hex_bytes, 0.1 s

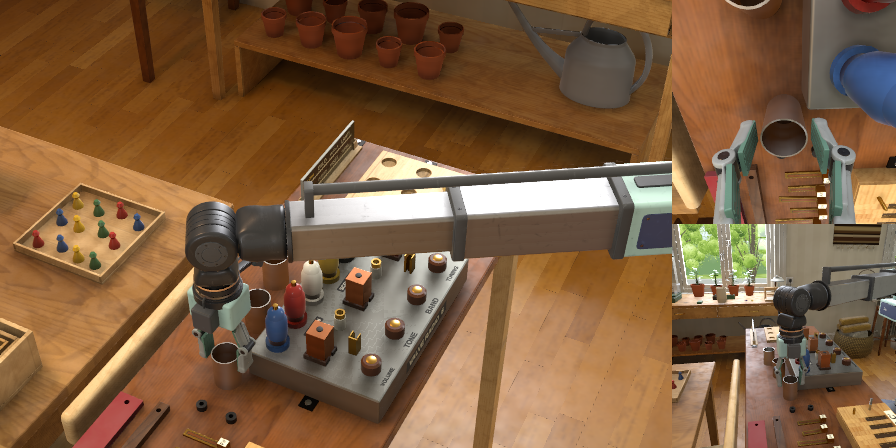R -173 1148 1047, 0 100 0, 89 0 -46, 52. Base. Camera 1204, -1 65 76, 100 1 0

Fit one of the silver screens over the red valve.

8037FE811800800800744800800800
